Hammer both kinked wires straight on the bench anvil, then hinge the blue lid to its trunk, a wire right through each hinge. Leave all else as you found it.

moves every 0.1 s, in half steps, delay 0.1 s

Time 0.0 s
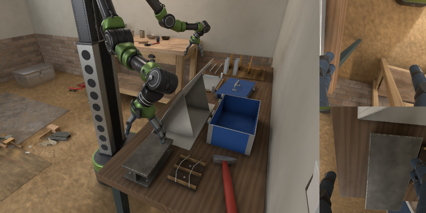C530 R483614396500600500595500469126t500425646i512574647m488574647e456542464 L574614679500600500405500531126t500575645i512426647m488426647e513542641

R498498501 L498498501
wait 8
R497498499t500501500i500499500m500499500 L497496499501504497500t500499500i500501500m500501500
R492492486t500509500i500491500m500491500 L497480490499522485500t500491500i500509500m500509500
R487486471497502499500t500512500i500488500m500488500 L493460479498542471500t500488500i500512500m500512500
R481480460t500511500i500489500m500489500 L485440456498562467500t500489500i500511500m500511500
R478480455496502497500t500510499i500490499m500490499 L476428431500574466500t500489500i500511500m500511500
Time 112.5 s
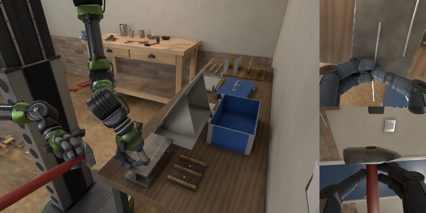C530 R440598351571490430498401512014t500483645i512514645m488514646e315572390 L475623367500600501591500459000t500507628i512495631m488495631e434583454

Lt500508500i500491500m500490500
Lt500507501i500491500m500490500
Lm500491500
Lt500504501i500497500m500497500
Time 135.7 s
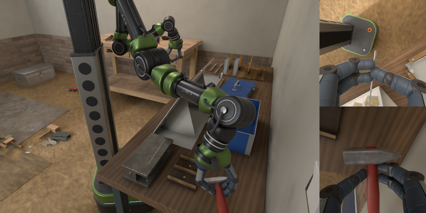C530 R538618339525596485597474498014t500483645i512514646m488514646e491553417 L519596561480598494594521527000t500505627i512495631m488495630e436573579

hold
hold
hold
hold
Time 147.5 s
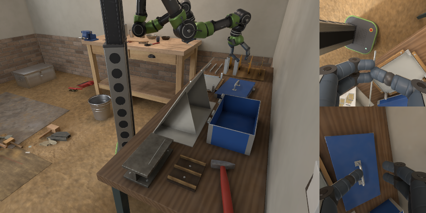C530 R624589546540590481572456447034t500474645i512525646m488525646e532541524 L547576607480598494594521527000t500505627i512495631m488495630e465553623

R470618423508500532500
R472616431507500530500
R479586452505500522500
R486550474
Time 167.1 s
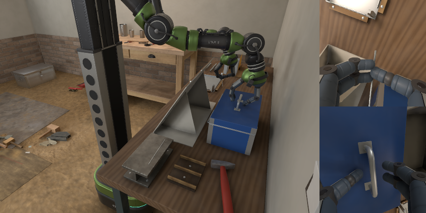C530 R583599435474595516416469545034t500474645i512525647m488524646e498528450 L586606511480598505595521476000t500505627i512495631m488495630e503552551

Rt500498501i500503501m500503501
Rt500486504i500514504m500515504
Rt500470504i500532504m500527504
Rt500459500i500537500m500541500
Rt500458497i500535497m500536497
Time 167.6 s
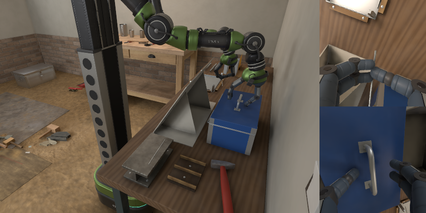C530 R583598435474595515416470545064t500463650i512545651m488543651e498528450 L586605511480598505595520476000t500505627i512495631m488495630e503552551

Ri500522496m500524496
Rt500475494i500512497
Rt500481493
Rt500485493
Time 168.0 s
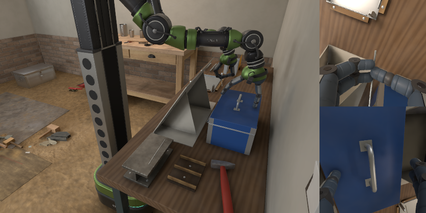C530 R583597435477596514415473545126t500430648i512573647m488573647e497529450 L586606511480598505595520476000t500505627i512495631m488495630e503551551

Rt500488495
hold
Rt500495498
Rt500497498
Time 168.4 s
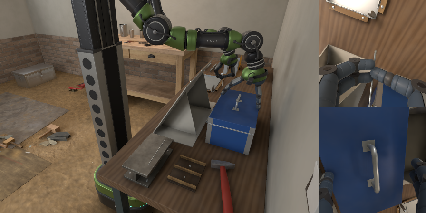C530 R583597435477596514415473545126t500421644i512574647m488573647e497529450 L586606511480598505595520476000t500505627i512495631m488495630e503552551

Rt500498498
Rt500498498
Rt500498498
hold
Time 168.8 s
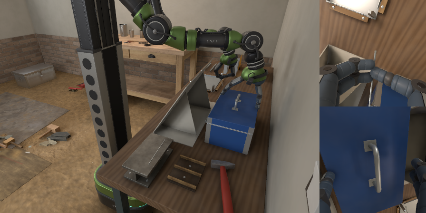C530 R583597435476596514415472545126t500423645i512574647m488573647e497529450 L586606511480598505595520476000t500505627i512495631m488495630e503552551

Rt500497499
hold
hold
hold
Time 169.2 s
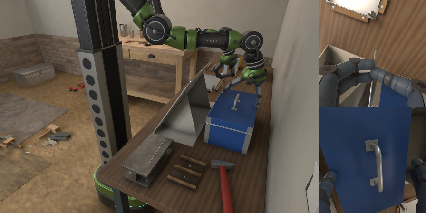C530 R583597435476596514415472545126t500426646i512574647m488573647e497529450 L586605511480598505595520476000t500505627i512495631m488495630e503552551

hold
Rt500493497
hold
R496508500t500500498i500495500m500496500
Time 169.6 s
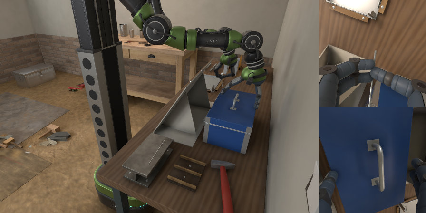C530 R583597435476596514415472545126t500427646i512574647m488573647e497529450 L586605511480598505595520476000t500505627i512495631m488495630e503552551

R496496500t500509499i500488500m500489500
R497478499t500510499
R497450499t500512500i500490499m500490499
R491422496499502503500t500512500i500489499m500490499
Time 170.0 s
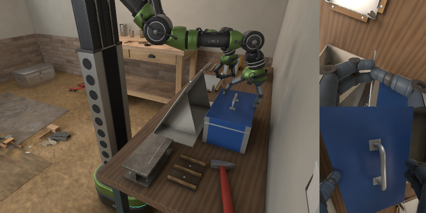C530 R583597435475596515416470545110t500436645i512563647m488563647e497529450 L586606511480598505595521476000t500505627i512495631m488495630e503552551

R462404489497508499500t500497500i500489500m500490500
R429400477494516497500i500488500m500489500
R402402466493522495500i500487497m500488499
R390406459493524495500i500488494m500489496
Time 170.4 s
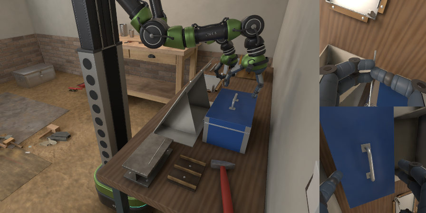C530 R576581432477596514418473551095t500435646i512547646m488549647e490535450 L586606511480598505595521476000t500505627i512495631m488495630e503552551

R382414454493526495500i500487487m500488490
R376422451491526496500i500488487m500487485
R372430448491526496500i500489490m500489488
R368438448491526496500i500490496m500490493
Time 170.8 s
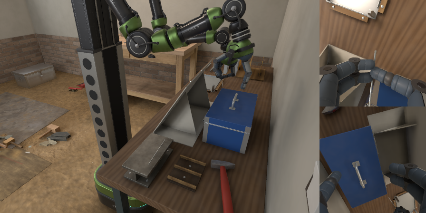C530 R561570425482597513424478561081t500435646i512532633m488533635e481541450 L586606511480598505595521476000t500505627i512495631m488495630e503552551

R362448447491526496500i500490499m500490498
R361460448490526494500i500488499m500488499
R358472447490526494500i500489500m500488500
R356484448490526494500t500506501i500499499m500499499
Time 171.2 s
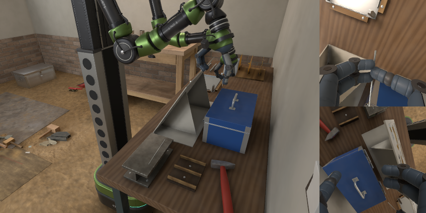C530 R541562417487599511433483572069t500435646i512520631m488521631e468547450 L586606511480598505595521476000t500505627i512495631m488495630e503552551

R354496452491526496500t500515502i500498498m500498498
R353508454491526496500t500507500i500498500m500496500
R354518456491524496500t500509499m500496501
R356528460491524496500t500507499m500496501
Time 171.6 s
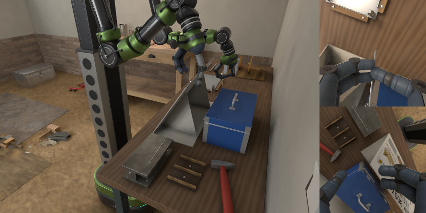C530 R519561409492599507443489581055t500445647i512516630m488517630e452552453 L586606511480598505595521476000t500505627i512495631m488495630e503552551

R358536463491522496500t500510499
R359544467491522496500t500511494i500499500m500499500
R361552470491522496500t500511490
R373554475493520495500t500513485
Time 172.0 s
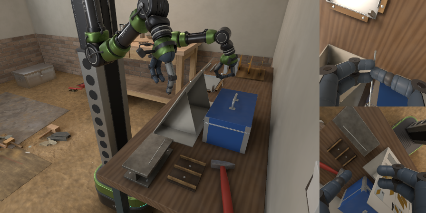C530 R497567403495600504453494588041t500457643i512515631m488514631e435554461 L586606511480598505595521476000t500505627i512495631m488495630e503552551

R408540486t500512488
Rt500511493
R478508498t500510498
R493504499t500512499
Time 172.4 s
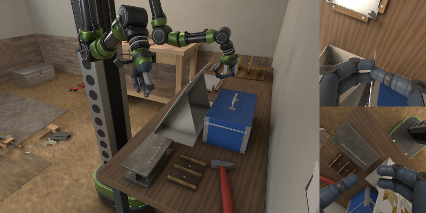C530 R484573400498600502459497591026t500471630i512514631m488514631e425553473 L586605511480598505595520476000t500505627i512495631m488495630e503552551

Rt500510500
Rt500505497i500496498m500496498
Rt500503500i500500501m500501500
Rt500503499i500498499m500498499 B500501500
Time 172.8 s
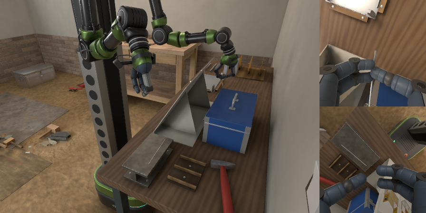C530 R483573400497600502459497591014t500482628i512513630m488513630e424552473 L586606511480598505595521476000t500505627i512495631m488495630e503552551

Rt500507497i500496498m500496498 L496498500 B500502500
Rt500500501i500501500m500500501 L495500496 B500504499
Rt500500502m500502501 L494500494 B500505499
L494500492 B500506499
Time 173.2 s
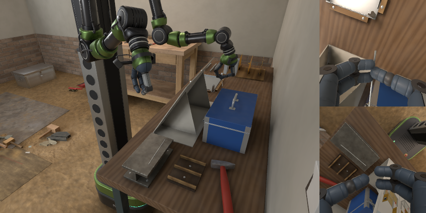C530 R484573401497600502459497591010t500485628i512512629m488512630e425552474 L586606511480598505595520476000t500505627i512495631m488495630e503552552

Rt500500501i500502501 L493498490 B500507498
L489498488 B500508498
L487498484500498500500 B500510498
L486500483 B500511498
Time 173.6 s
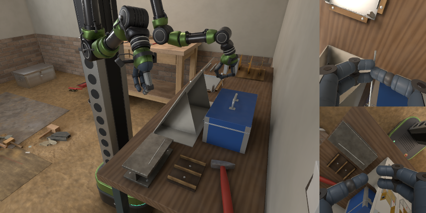C530 R485573403497600502460497591013t500484630i512514630m488514630e426552477 L586606511480598505595520476000t500505627i512495631m488495630e505552554

L486500483 B499512497
L485500481 B499512496
L484498479500498500500 B500513496
L482498475 B500514497
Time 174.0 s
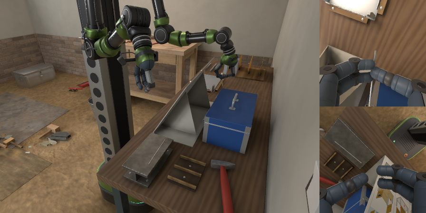C530 R485573407497600502461498592013t500484630i512514631m488514630e427552481 L586606512480598506595521476000t500505627i512495631m488495630e506552557

L483498473 B500516497
L483500473500498500500 B499516496
L480498472 B500516496
L479498473498498501500 B500517496
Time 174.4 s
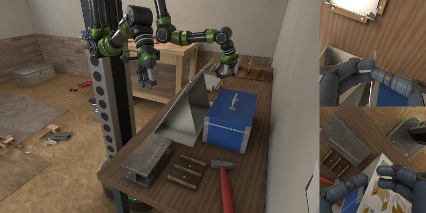C530 R487573413497600502462497592013t500484630i512514631m488514630e430552487 L587606511480598506595521476000t500505627i512495631m488495630e509552561

L477498469498498501500 B500518496
L478500468 B499518495
R499498503 L479500470500496500500 B499517496
L479498470 B500517496
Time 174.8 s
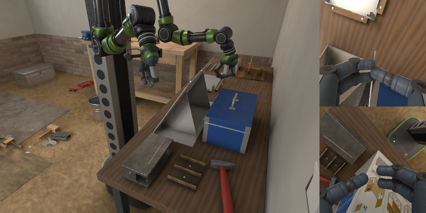C530 R489573419497600502463497593013t500484630i512514631m488514630e432552494 L587606511480598505595521475000t500505627i512495631m488495630e513552566

L478498468 B500517496
L478498468500498500500 B500518495
L478500468 B499518496
L479500473500498500500 B499517496
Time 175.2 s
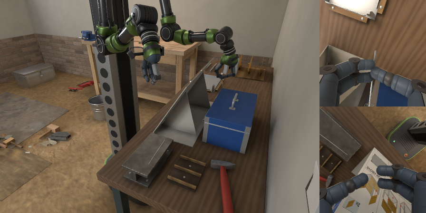C530 R491573425497600502464497593013t500484630i512514631m488514630e435552500 L587606511480598506595521476000t500505627i512495631m488495630e516551570

L479500473 B499516496
L479498473500498500500 B500516496
L480498472 B500515496
L483498473500498500500 B500514496
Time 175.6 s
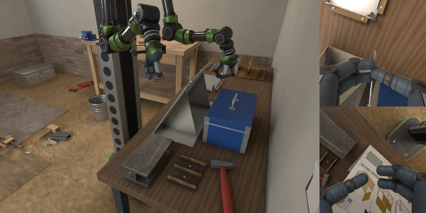C530 R493573431498600502465498594013t500484630i512514631m488514630e438552507 L586606511480598506595521476000t500505627i512495631m488495630e520551574

L484498475 B500513497
L483498477 B500513497
L484498479498498501500 B500512497
L486498483 B499511497
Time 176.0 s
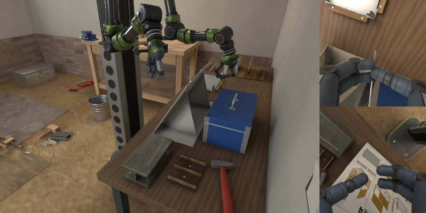C530 R494573435497600502466497594013t500484630i512514631m488514630e441552512 L586606511480598506595521475000t500505627i512495631m488495630e523551576

L487498484 B499509498
L488500486500498500500 B500508498
L488500486 B500507498
L491500487 B500506499
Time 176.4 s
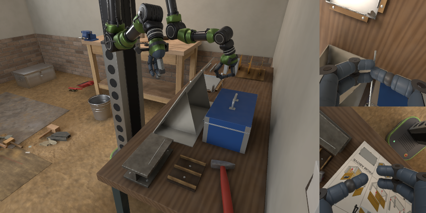C530 R495573438498600502466498594013t500484630i512514631m488514630e442552515 L586606511480598505595521476000t500505627i512495631m488495630e525550578

B500505499
L494498494
B500502499
hold
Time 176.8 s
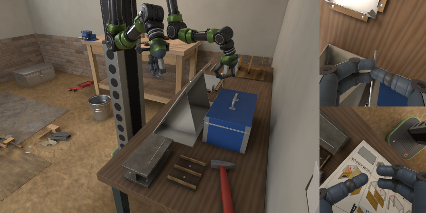C530 R496573439497600502467498594013t500484630i512514631m488514630e443552517 L586606510480598506595521476000t500505627i512495631m488495630e527550579

hold
hold
L510510497501512502500
L519522492503526505500
L526540488504536507500
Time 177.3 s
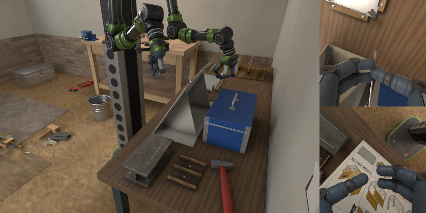C530 R496573439498600502467497594013t500484630i512514631m488514630e443552517 L586606510480598506594521475000t500505627i512495631m488495630e527550579

L525548487504540507500
L517540484501530506500
L505524484
L498508488
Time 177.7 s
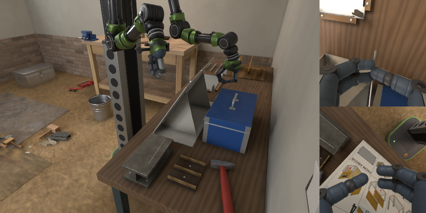C530 R496573439497600502467497594013t500484630i512514631m488514630e443552517 L590612508477597512587526458000t500505627i512495631m488495630e531548575

hold
hold
hold
hold
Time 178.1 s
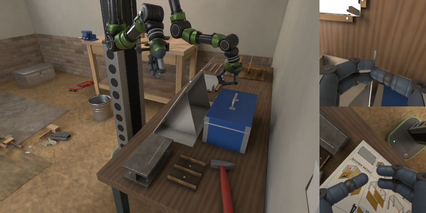C530 R496573439498600502467498594013t500484630i512514631m488514630e443552518 L590614506477597513585526455000t500505627i512495631m488495630e532548573

L497500495499502498500
L494500489
L491498487
L490498485500502500500
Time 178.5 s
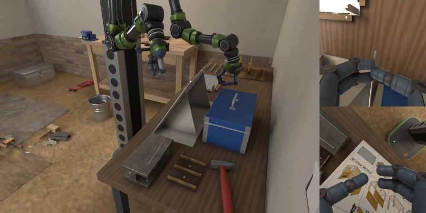C530 R496573439497600502467497594013t500484630i512514631m488514630e443552517 L589614505478597513585526455000t500505627i512495631m488495630e532548573

L489498483
L487498480
L486498478
L486498478
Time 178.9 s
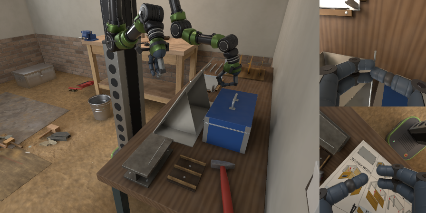C530 R496573439498600502467498594013t500484630i512514631m488514630e443552517 L588614502478597513585526454000t500505627i512495631m488495630e532547572

L489500483
hold
hold
L498498501
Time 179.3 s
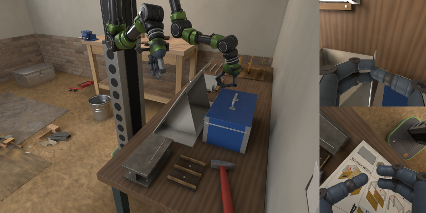C530 R496573439498600502467497594013t500484630i512514631m488514630e443552517 L586614499478597513585526454000t500505627i512495631m488495630e532546570

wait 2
L489498483
L478500464
L470498448
L466500441
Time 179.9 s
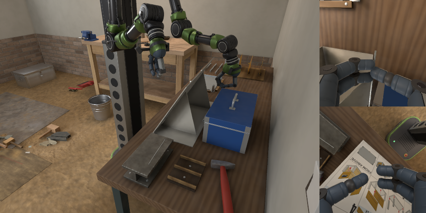C530 R496573439498600502467498594013t500484630i512514631m488514630e443552517 L585614497478597513585526454000t500505627i512495631m488495630e533546568

L463500440
L467498443
L476498459
hold
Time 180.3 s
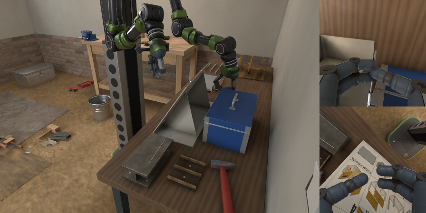C530 R496573439498600502467497594013t500484630i512514631m488514630e443552517 L580614487478597513585526454000t500505627i512495631m488495630e533543561

hold
hold
hold
hold
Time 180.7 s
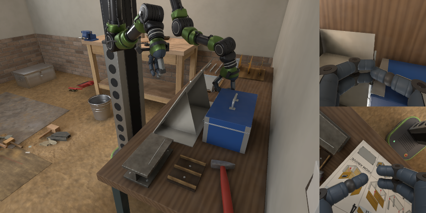C530 R496573439498600502467497594013t500484630i512514631m488514630e443552517 L578614485478597513585526454000t500505627i512495631m488495630e533542560

Lt500491493i500507496m500507496
Lt500499500i500501500m500501500
Lt500502500i500499500m500499500
Lt500503500i500497500m500497500
Lt500504500i500495500m500495500
Lt500507501i500491500m500492500
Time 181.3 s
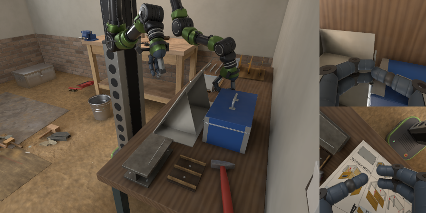C530 R496573439498600502467497594013t500484630i512514631m488514630e443552517 L578614485478597513585526454000t500507628i512494631m488494631e533542560

Lt500507501i500493500
Lt500505501
Lt500503501
Lm500499500
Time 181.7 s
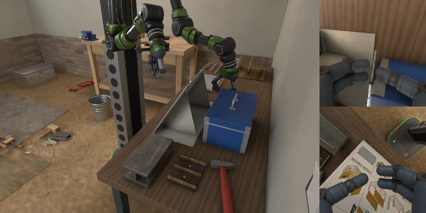C530 R496573439498600502467497594013t500484630i512514631m488514630e443552517 L578614485478597513585526454010t500514629i512486631m488487631e533542560

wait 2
L506500515
L519500540
L532502564500498500500
L541502580
